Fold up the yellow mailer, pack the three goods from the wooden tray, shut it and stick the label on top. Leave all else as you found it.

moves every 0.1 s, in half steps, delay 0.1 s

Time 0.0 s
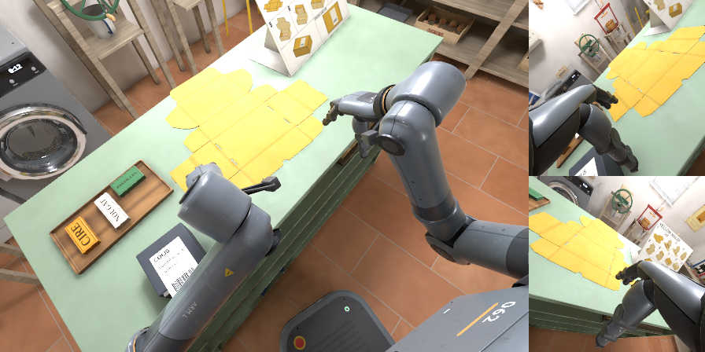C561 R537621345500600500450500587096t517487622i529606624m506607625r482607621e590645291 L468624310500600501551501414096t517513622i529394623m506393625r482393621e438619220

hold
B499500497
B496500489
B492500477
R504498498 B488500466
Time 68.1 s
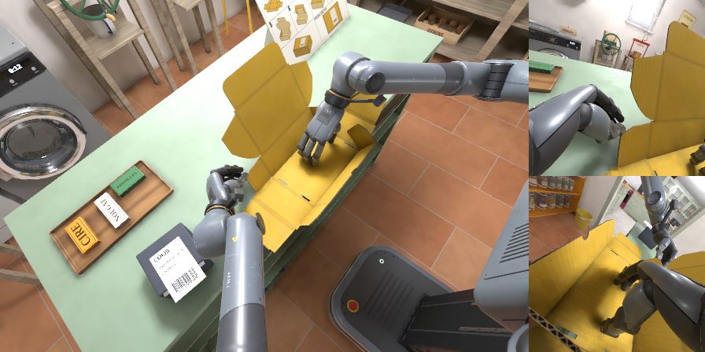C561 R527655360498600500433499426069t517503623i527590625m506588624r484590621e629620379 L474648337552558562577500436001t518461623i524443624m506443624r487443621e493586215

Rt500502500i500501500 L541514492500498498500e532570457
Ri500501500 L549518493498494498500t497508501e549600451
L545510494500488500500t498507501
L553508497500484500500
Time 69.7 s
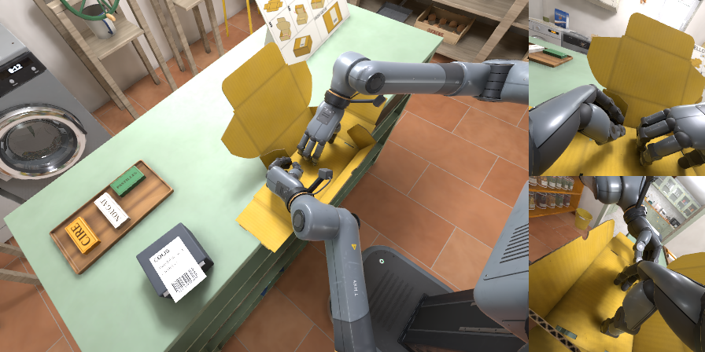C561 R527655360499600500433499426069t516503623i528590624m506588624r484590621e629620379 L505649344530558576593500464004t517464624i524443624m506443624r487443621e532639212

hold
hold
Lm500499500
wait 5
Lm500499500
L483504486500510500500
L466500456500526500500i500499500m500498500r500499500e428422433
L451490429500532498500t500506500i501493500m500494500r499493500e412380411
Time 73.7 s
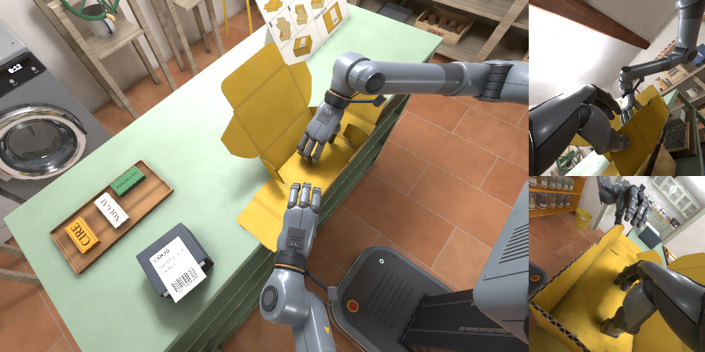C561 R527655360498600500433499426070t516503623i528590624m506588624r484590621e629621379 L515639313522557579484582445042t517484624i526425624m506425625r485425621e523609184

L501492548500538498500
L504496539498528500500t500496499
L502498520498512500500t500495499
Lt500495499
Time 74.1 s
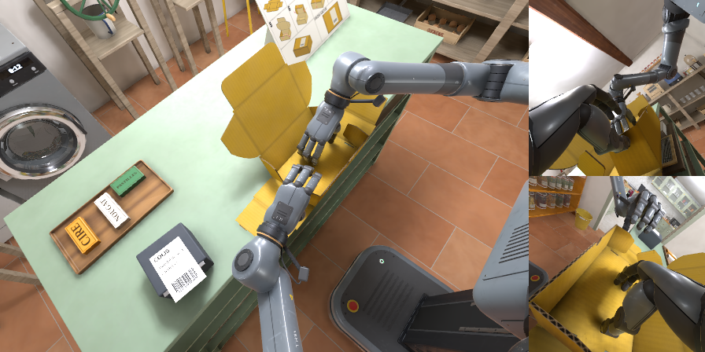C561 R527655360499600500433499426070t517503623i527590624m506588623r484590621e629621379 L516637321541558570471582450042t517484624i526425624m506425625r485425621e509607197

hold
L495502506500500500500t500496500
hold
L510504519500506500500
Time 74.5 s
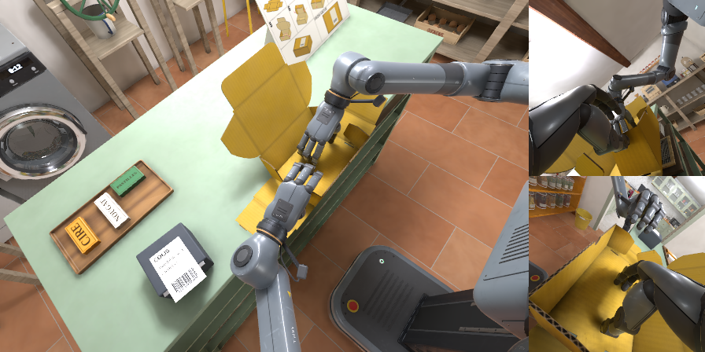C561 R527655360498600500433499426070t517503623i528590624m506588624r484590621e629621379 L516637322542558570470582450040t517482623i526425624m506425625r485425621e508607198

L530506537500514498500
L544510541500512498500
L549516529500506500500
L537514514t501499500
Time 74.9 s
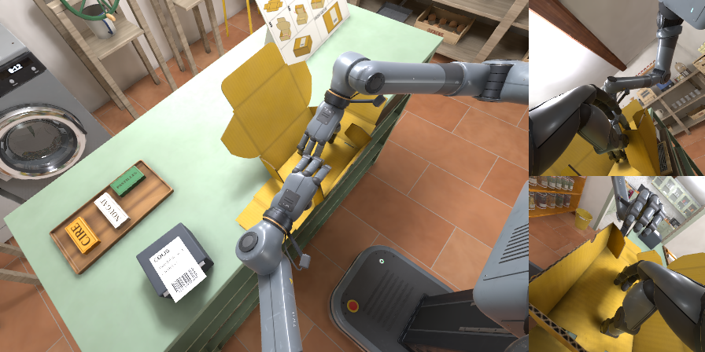C561 R527655360499600500433499426070t517503623i527590624m506588623r484590621e629621379 L523637327547557567467582453038t516480623i526425624m506425625r485425621e506610203

Lt501500500
L500504504t501501500
hold
Lt501502500
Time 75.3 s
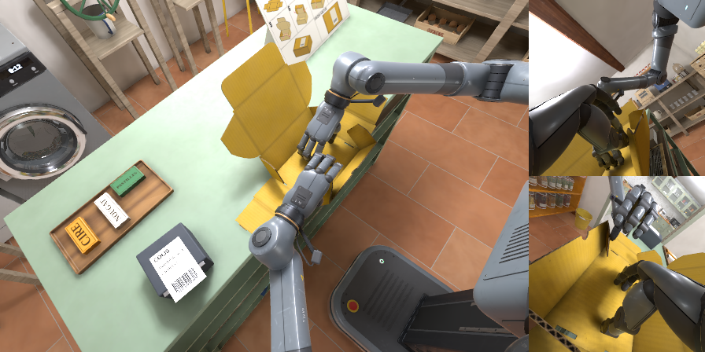C561 R527655360499600500433499426070t517503623i528590624m506588623r484590621e629621379 L528638328548557567466582453038t517479623i526425624m506425625r485425621e507612204

hold
hold
Lt500502500
hold
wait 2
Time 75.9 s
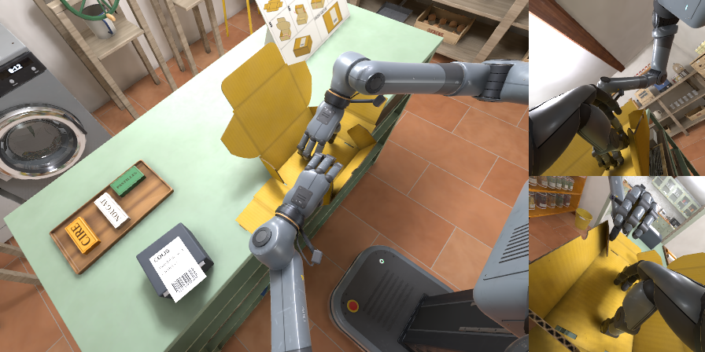C561 R527655360499600500433499426070t517503623i528590624m506588623r484590621e629621379 L528639328548557567466582453041t517482624i526425624m506425625r485425621e507612204

hold
Lt500501501
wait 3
L468496497
L427486483
L419488468498494498500
L438502456498488500500t500500499
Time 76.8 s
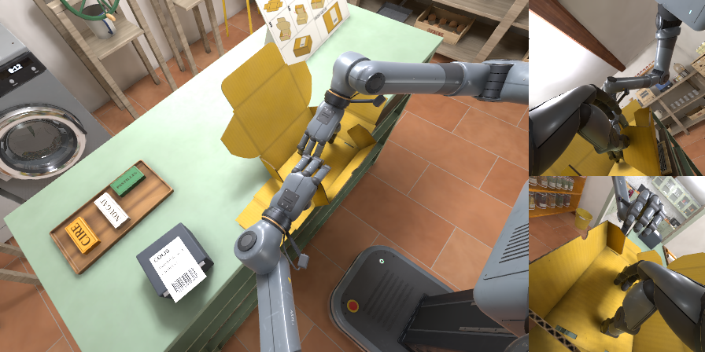C561 R527655360499600500433499426070t517503623i528590624m506588623r484590621e629621379 L519636325547558567467582453041t517482624i526425624m506425625r485425621e506609203

L475510451500478500500
L513508451500470500500
L538510458500466500500
L552512467500464500500
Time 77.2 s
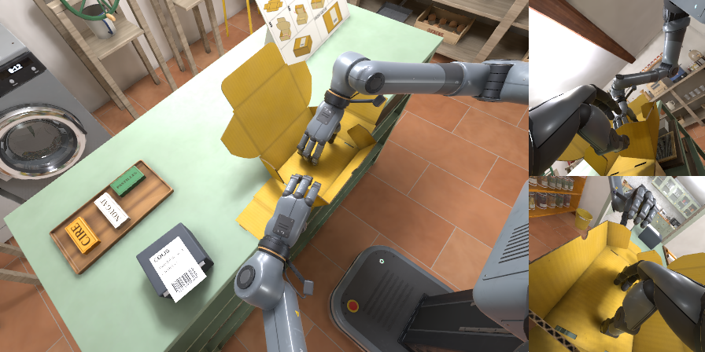C561 R527655360499600500433499426070t517503623i528590624m506588623r484590621e629621379 L516637314534558574476582447041t517482623i526425624m506425625r485425621e513604190

L557516490500468500500t500499500
L562520518500474498500
L546518541500482498500
L517510552
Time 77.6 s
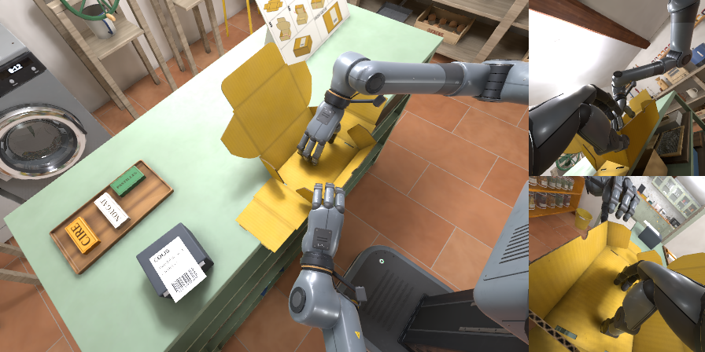C561 R527655360498600500433499426070t516503623i528590624m506588624r484590621e629621379 L529640313516557580489582444040t517482623i526425624m506425625r485425621e531611179

L491504551
L471502545t500501500i500499500m500499500r500499500
L462486514494500497500t500507500i501493500m500493500r499493500
L464464474490502495500t500515500i501488500m500488500r499488500
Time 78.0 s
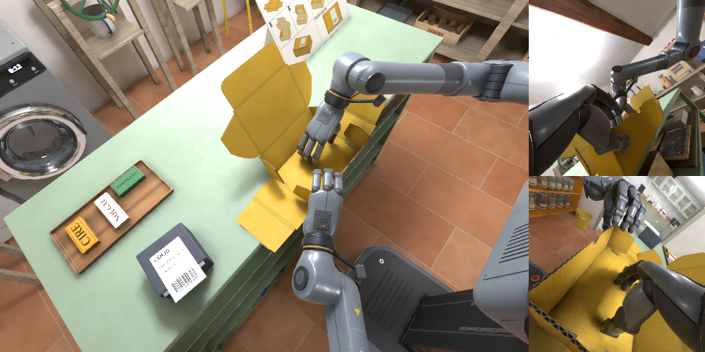C561 R527655360498600500433499426070t516503623i528590624m506588624r484590621e629621379 L527640322515557580490582443041t517482623i526425624m506424625r485424621e529619186

L463456466483504492500t499522499i501484500m500484500r499485500
L459460490475506485500t499514500i501492501m500491500r499492500
L455470510472504481500t500499500i500501500m500500499r500499500
L452480513472502477500t500498500i500498500m500498500r500497500
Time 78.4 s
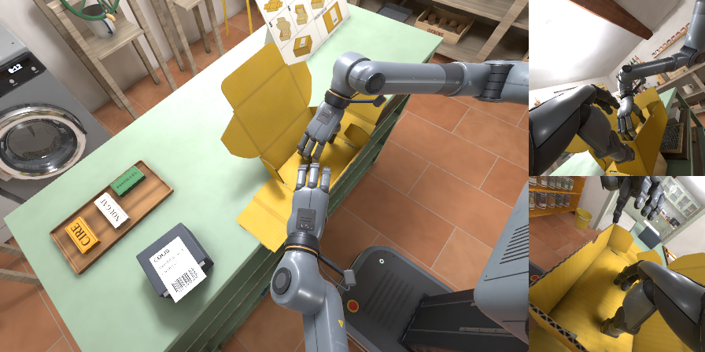C561 R527655360498600500433499426070t516503623i528590624m506588624r484590621e629621379 L519631317523567570494573432076t517502623i528410625m506410625r484410621e519602183

L455490510481500472500t500502500i501493500m500494500r499493500
L459502508487496469500
L467512511491492467500
L471518511495490465500m500498500
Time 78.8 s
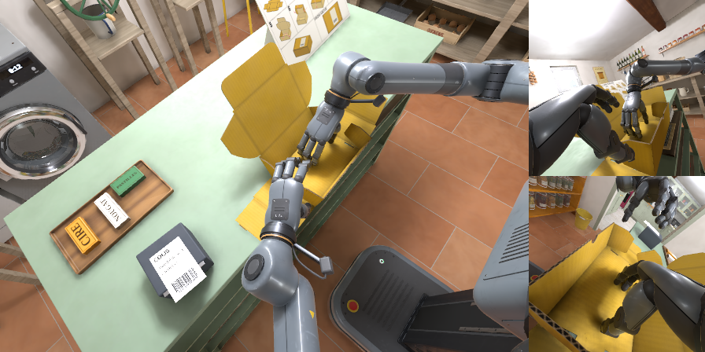C561 R527655360498600500433499426070t516503623i528590624m506588624r484590621e629621379 L512630318537570561509562422081t516502623i528404625m506405625r483404621e509588188

L477518512497490466500
L481516512497490466500
L481514512495490465500
L483512512495490465500
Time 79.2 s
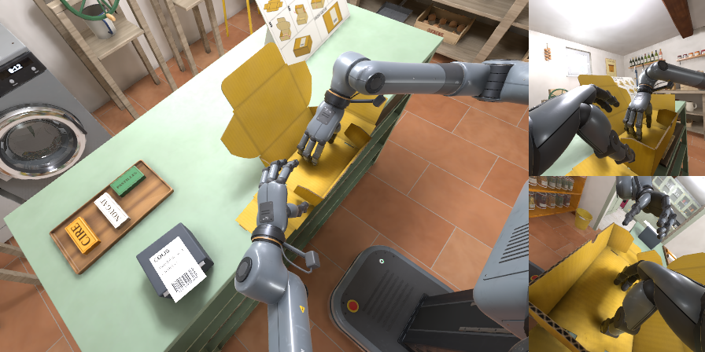C561 R527655360498600500433499426070t516503623i528590624m506588624r484590621e629621379 L508632320550560562531555422083t516503623i528404625m506404625r483404621e508591190

L485508513497490466500
L487508513497490466500
L487504513495490465500
L487502513495490465500
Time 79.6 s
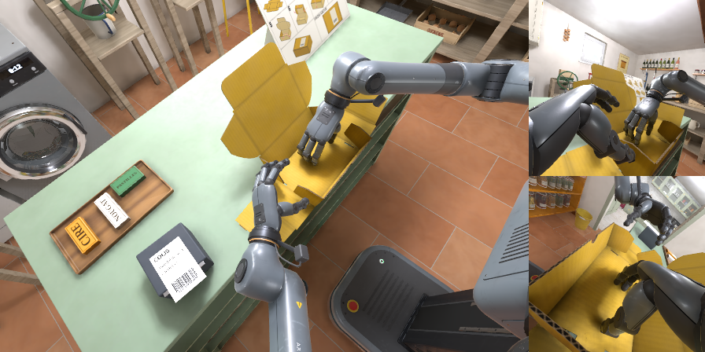C561 R527655360498600500433499426070t517503623i528590624m506588624r484590621e629621379 L506633322560547565550542424083t516503623i528404625m506404625r483404621e508594192

L488500515497490466500
L488498517497490466500
L488494517495490465500
L488490517495490465500
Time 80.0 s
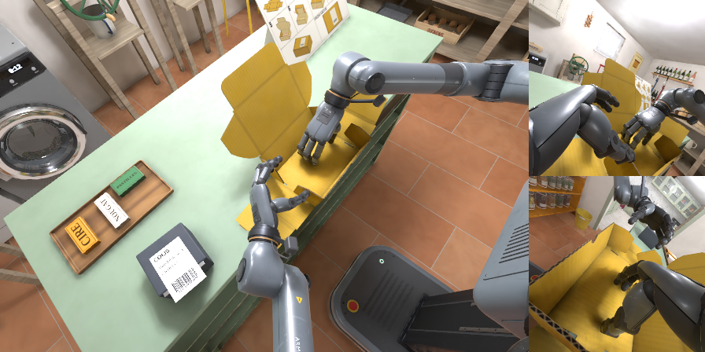C561 R527655360498600500433499426070t516503623i528590624m506588624r484590621e629621379 L504631324566531569564525427083t516503623i528404625m506404625r483404621e508596193

L488488519497490466500
L486486519497490466500
L484482520495490465500
L482480520495490467500
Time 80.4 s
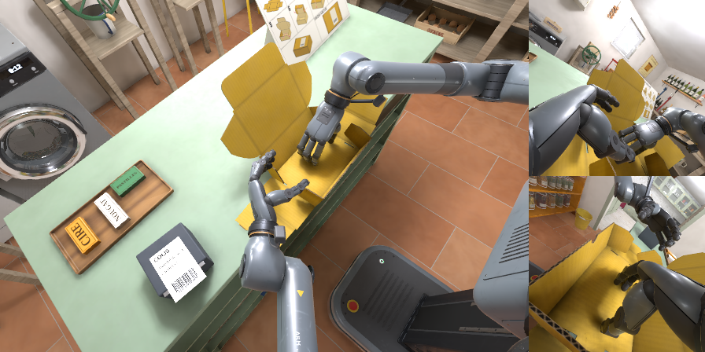C561 R527655360498600500433499426070t516503623i528590624m506588624r484590621e629621379 L502627328567515573573504432083t516503623i528404625m506404625r483404621e508598193

L486486517496492476500
hold
L495502506
L495504506500500500500
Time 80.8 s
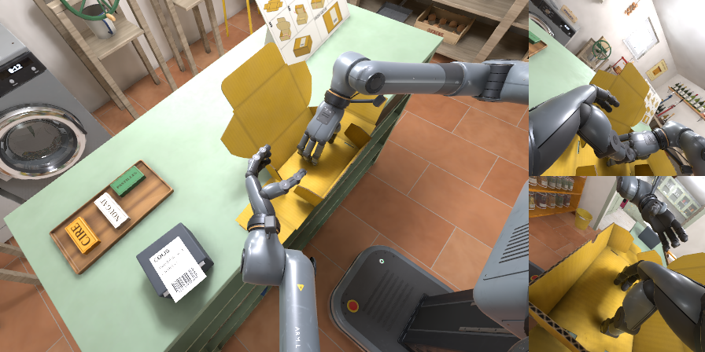C561 R527655360498600500433499426070t516503623i528590624m506588624r484590621e629621379 L501624330565507575576493435083t516503623i528404625m506404625r483404621e508599194

hold
Lt500501500i500497499
Lt500510498i501488495m500493498r500497499
Lt500521493i503476489m500483494r499488496
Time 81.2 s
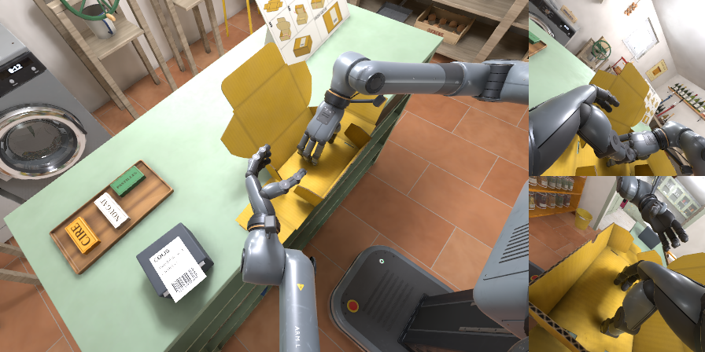C561 R527655360498600500433499426070t516503623i528590624m506588624r484590621e629621379 L501624330565507575576493435084t516504623i528402624m506404625r483404621e508600194

Lt500528487i503475487m500473488r498475490
Lt501524486i502479486m500474486r497473487
Li501488491
Lm500491494r499490493
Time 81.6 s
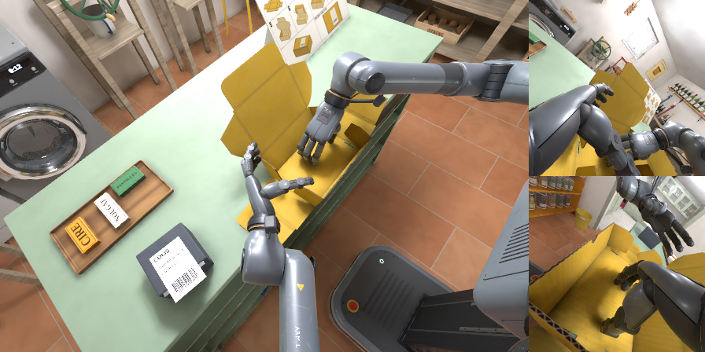C561 R527655360498600500433499426070t516503623i528590624m506588624r484590621e629621379 L501624330565507575576493435096t517531612i531374609m506375612r480377610e508600194

Lt500503496r499494495
hold
hold
Lm500501500r500500501
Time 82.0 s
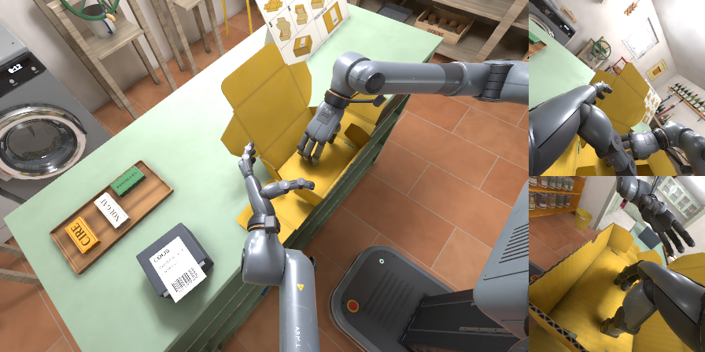C561 R527655360498600500433499426070t516503623i528590624m506588624r484590621e629621379 L501624330565507575576493435096t517536607i532371607m506369608r479369604e508600194

L495506510t500495504i499506505m500507505r501506506
L494508516t500491509i499512510m500512510r501512510
L496510518t500488509i499512509m500512509r501513510
L496512520t500494505i499510508m500510508r501506504
L502518524t500496502i499505504m500505504r501506504
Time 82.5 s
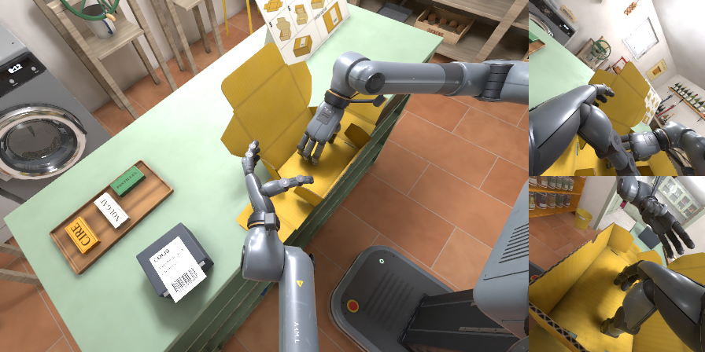C561 R527655360498600500433499426070t516503623i528590624m506588624r484590621e629621379 L501625332565507575576493435096t517528615i531380615m506379616r481380613e507601196

L510522525i500503502r500503502
L517526512504502502500m500501500
L525526492507502507500
L530522479509504511500t499499500
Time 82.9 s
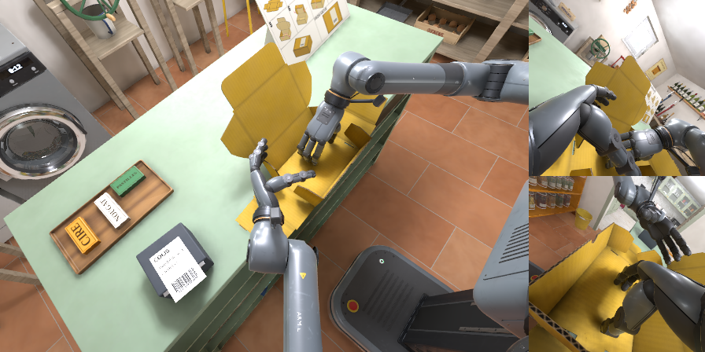C561 R527655360499600500433499426070t517503623i528590624m506588624r484590621e629621379 L503628335566507575575494435096t517524617i530386619m506385620r481385616e508607198

L531518473511504513500t500498500
L527524473513506515500t499500500i500501501m500501501
L523526474515508516500t500495502i500504502m500502501
L516528481515506516500t500490504i500507503m500504501
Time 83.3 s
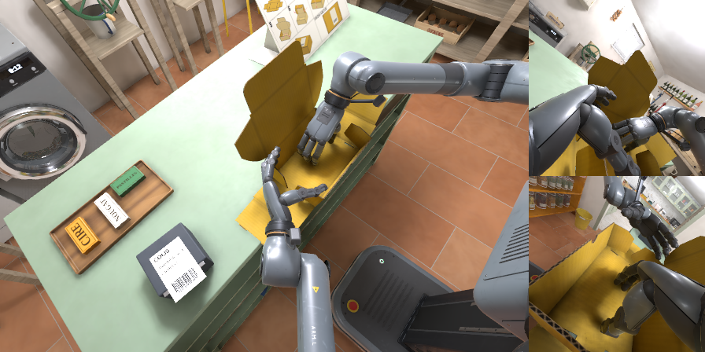C561 R527655360498600500433499426070t516503623i528590624m506588624r484590621e629621379 L511632329567507574573509433096t517522617i530386619m506385620r481384616e513610194

L509528489515502516500
L504524496515502514500t500502499i500496498m500498499
L500522502515500514500r500501501
L498524504513498513500t498507496r500502501
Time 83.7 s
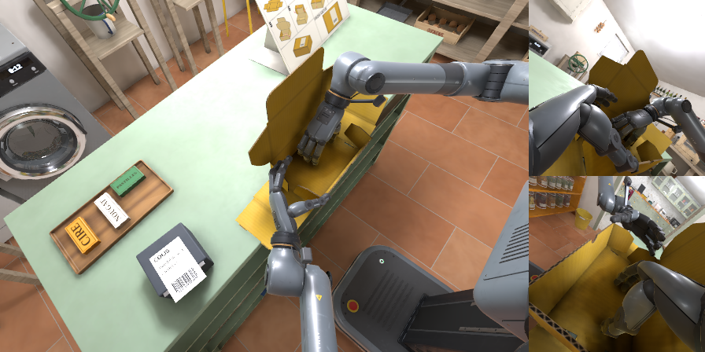C561 R527655360498600500433499426070t516503623i528590624m506588624r484590621e629621379 L514636325568507573569527433096t518515620i529391621m506388621r481384616e515613194

L498526504511498513500t494505497
L493522505507500509500t493503498
L491518507504498504500t485502499r500501500
L493520511502490504500t482500499
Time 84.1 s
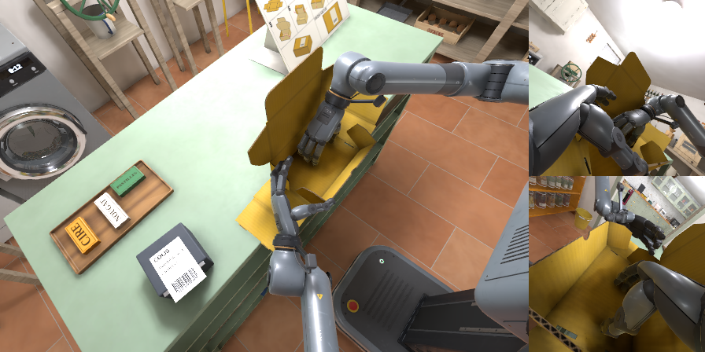C561 R527655360498600500432499426070t516503623i528590624m506588624r484590621e629621379 L515638325567505574567537436096t529522617i530386619m506385620r481385617e517616195

L496522516501482506500t480499499
L500526522501478506500t479498500
L499530526501476506500t477498499
L497532526503476508500t475498499
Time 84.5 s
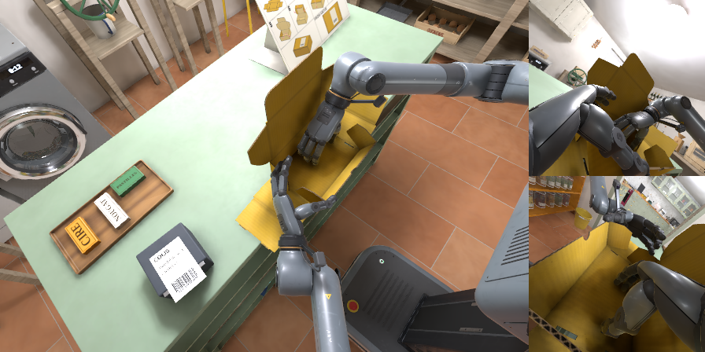C561 R527655360498600500432499426070t516503623i528590624m506588624r484590621e629621379 L516638326559505580573537443096t530523616i530386619m506385620r481386617e523622194

R504536504 L503534534505474509500t473496500
L506538541505472509500t471496499
L499538534503472510500t470495500
L491540525503480510500t480495502i500502501
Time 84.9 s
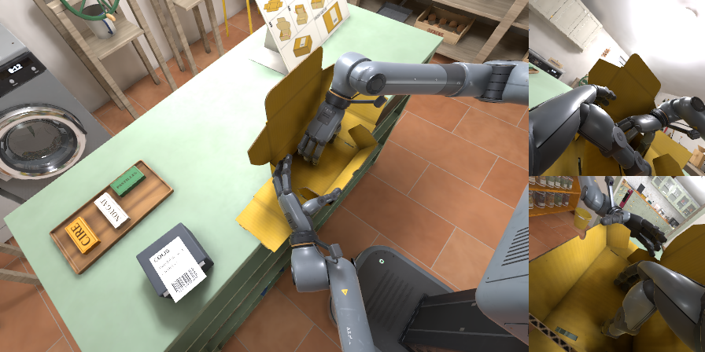C561 R527655360498600500432499427070t515503623i528590624m506588624r484590621e629621379 L516638330547505588581538455096t533525616i530386619m506385620r481385616e538633195

Lt483491504i500504502m500501501
Lt483487505i500506502m500503501
R502536504 L488538517t482486506i500505502r500499500
hold
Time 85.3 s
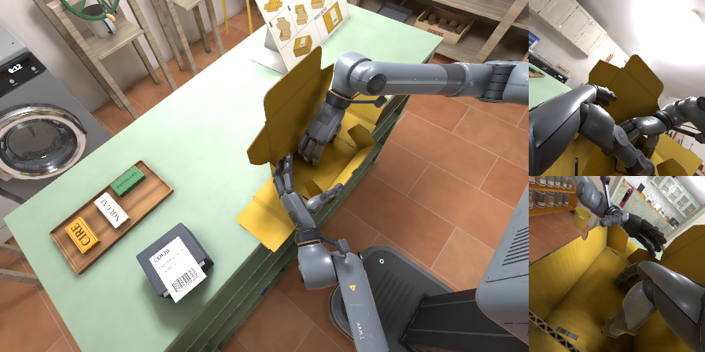C561 R527655360498600500432499427070t515503623i528590624m506589624r484590621e629621379 L516638331542505591583539460096t537525615i530390620m506386621r481385616e544637196

L491536513i501500500
Lt483503499i500498499m500499500r500502501
Lt483506498i500497499
Lt483509497i500497499m500498500
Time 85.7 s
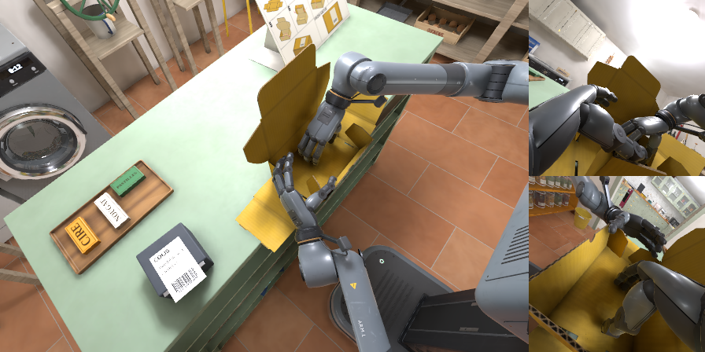C561 R528655360498600500432499427070t515503623i528590624m506589624r484590621e629621379 L516638332539507592583541461096t534508622i529391621m506388621r481384616e546638197

R502536504 Lt483509497i500497499r500501500
Lt483509497
Lm500499499
Lt483508497
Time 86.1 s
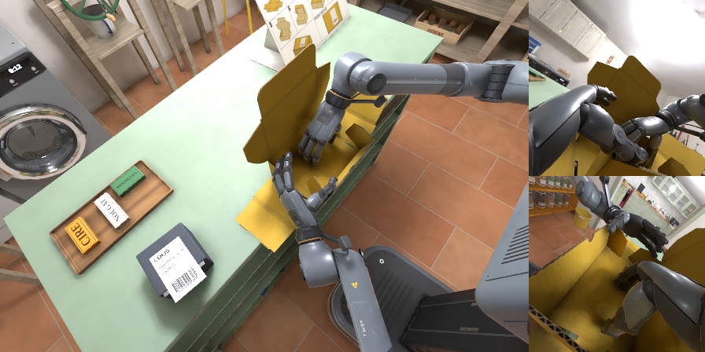C561 R528655360498600500432499427070t515503623i528590624m506589624r484590621e629621379 L516638332539507592583541462096t534511621i530388620m506386621r481385616e547638197

Lt483508497i500499499r500499500
R502536504 L491534507502502498500
L491522509497504488500t483508497
L489508509492504477500r500502501
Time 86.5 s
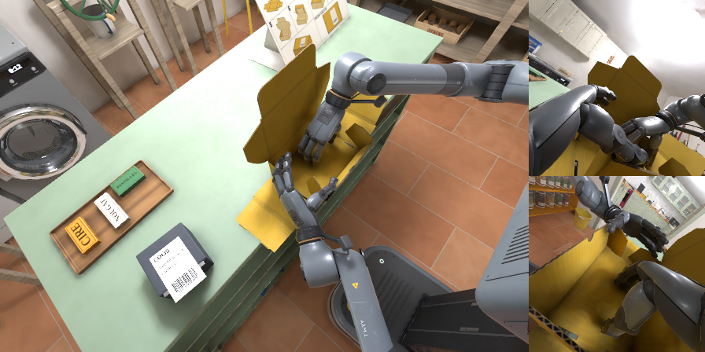C561 R527655360498600500432499427070t515503623i528590624m506589624r484590621e629621379 L516638332539508592583540462096t533512620i530387619m506385620r481383616e547638197

L489496509491504471500
L491492507491508471500r500502501
L494492499490516475500t499503499i500498499m500498499r500500499
L495496491492522481500t500505499i500496498m500496498r500497498
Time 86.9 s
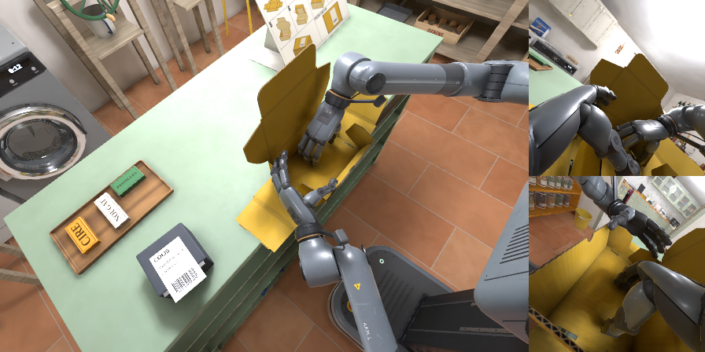C561 R527655360498600500432499426070t516503623i528590624m506588624r484590621e629621379 L515635332542508590587523457096t517520618i530387619m506385620r481384616e549639197

L497502486497528490500t500506498i501495497m500495497r500497497
L498508482500532496500r500497498
L494508477500530498500e372370497
L492508479498526498500e415400510
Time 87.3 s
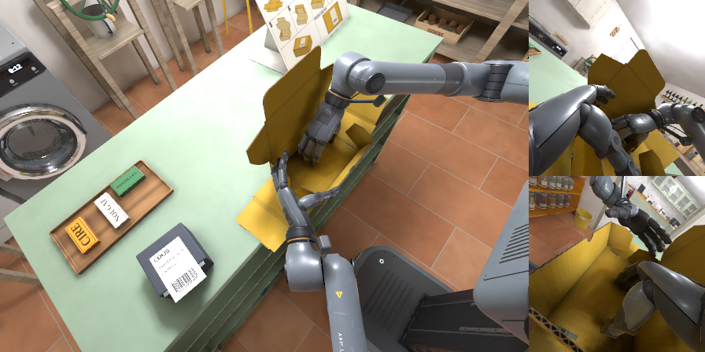C561 R527655360498600500433499426070t516503623i527590624m506588624r484590621e629621379 L517634328560507580578516440096t517525616i530382616m506380617r481380613e524620191

L493506489498516500500e455444510
hold
hold
L498504504r500501500
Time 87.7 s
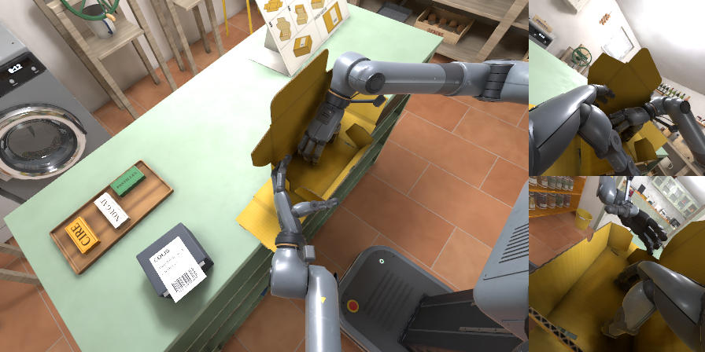C561 R527655360498600500433499426070t516503623i527590624m506588624r484590621e629621379 L517634324569507572570516431096t517526616i530381616m506380617r481379613e512606192

hold
hold
Lr500501501
L498504504t500501500
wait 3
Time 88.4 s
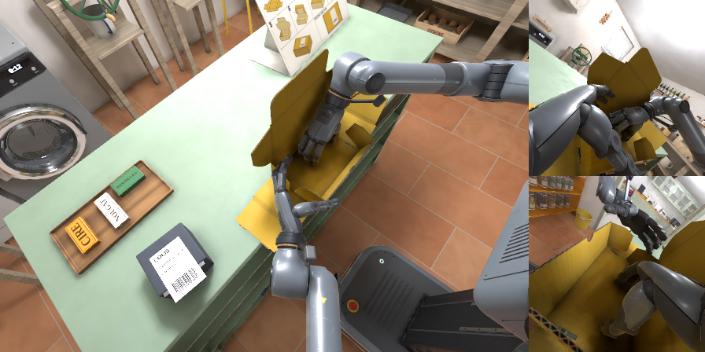C561 R527655360498600500433499426070t516503623i527590624m506588624r484590621e629621379 L517634324569507572570516430096t517526616i530381616m506380617r481380613e513606192

L498510504506500505500
L498518504513498513500r500501500
L498522504517498516500
L498522504517498516500t500499500i500503502m500503502r500503502
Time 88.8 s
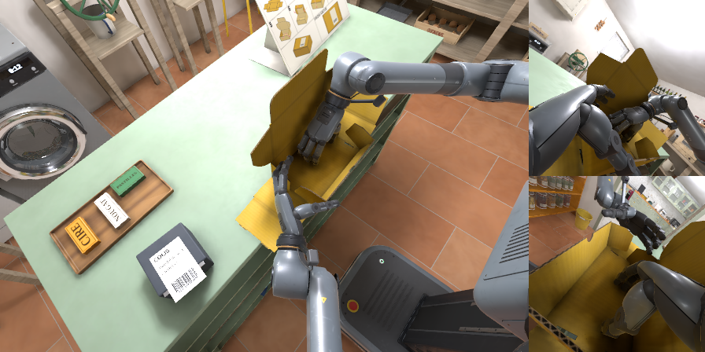C561 R527655360498600500433499426070t516503623i527590624m506588624r484590621e629621379 L517636324568507573569526433096t517526616i530381616m506380617r481381613e513609192

L495522508513498513500t500497500i499505503m500505503r500504503
L491520511509496511500
L487514513505494507500t500497501i500501500m500501500
L484510515502492502500t500496502i500503502m500502501
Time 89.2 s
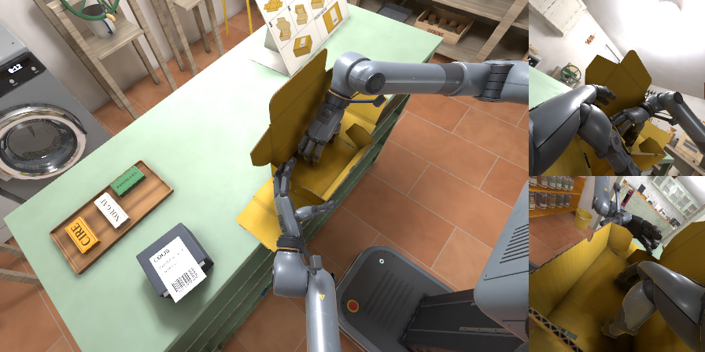C561 R527655360498600500433499426070t516503623i527590624m506588624r484590621e629621379 L517639325566506575567540438096t517522617i530386618m506384620r481385616e515614195

L486512517498490498500t499491504i500506503m500504502
L492514517498486498500t499486505i500509504m500506502r501506504
L496518518498482498500i500506502m500504501
L498520520496480496500t500493502i500504502m500503502r501508504
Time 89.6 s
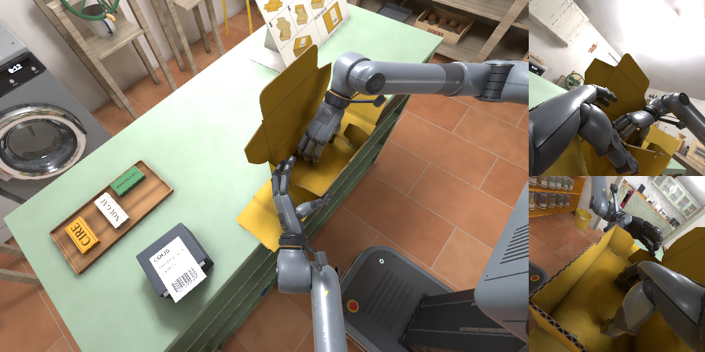C561 R527655360498600500433499426070t516503623i527590624m506588624r484590621e629621379 L516639327558506581571544445096t517514620i529393622m506389621r481387618e519619195

L498520520495480493500t500501499i500499500m500500501
L498524520495480493500t500503499m500500501
L498526522495480493500t500503499r500503501
L496526520495482491500t500503499
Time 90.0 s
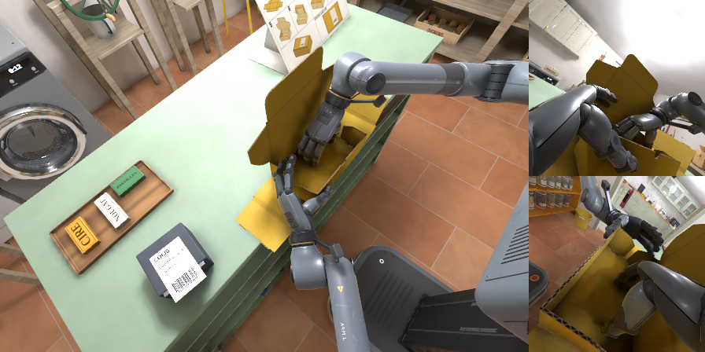C561 R527655360498600500432499426070t516503623i528590624m506588624r484590621e629621379 L516640331545506589578546457096t517514620i529393622m506390622r482392620e532630195

L492526515495488491500t500502499i500499500
Lt500502499i500498500
Lt500502500
Lm500499500
